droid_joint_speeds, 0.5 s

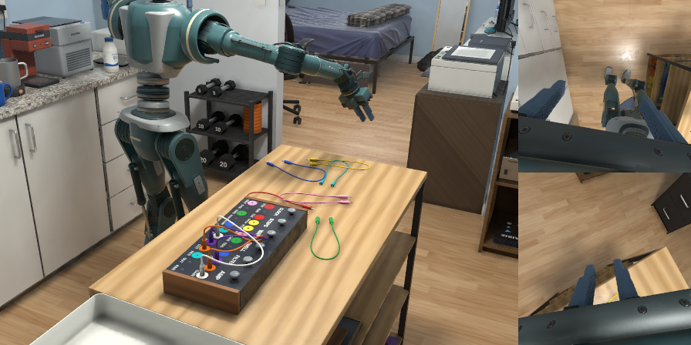R joints 49 81 -66 85 59 -47 15, 486 -600 952, 46 -30 -83, -4 -95 32, 27. L joints -21 126 52 116 -48 96 -129, 331 252 1273, 0 0 -100, 0 -100 0, 110. Torso joints 482. Base. Camera -1278 -1644 1621, 68 61 -41, 67 -74 1

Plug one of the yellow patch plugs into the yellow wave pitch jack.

[-0.18, -0.11, 0.28, -0.29, 0.76, -0.84, 0.48, 0.75, 0.01, 0.00, 0.00, -0.01, 0.01, 0.01, 0.00, 0.00, -0.005, 0.000, 0.000, 0.000]
